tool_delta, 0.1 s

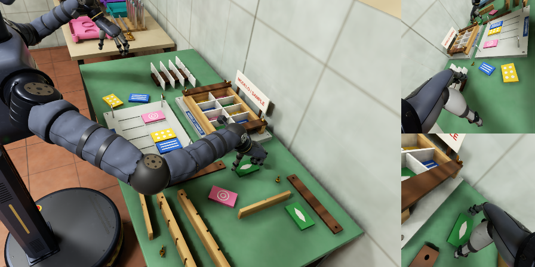R 238 767 678, 0 100 0, 89 0 46, 96, tips 15 -10 124, 24 103 125, 6 103 125, -10 40 66, -22 39 60. L -344 627 1180, 0 100 0, -95 0 32, 96, tips 15 12 123, 21 -106 124, 4 -106 125, -13 -107 122, -28 -104 102. Base. Camera 801, 6 68 73, 100 -9 0

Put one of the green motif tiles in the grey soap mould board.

R500500512i500500500m500500500r500500499l500500500 L500500500 B500500500
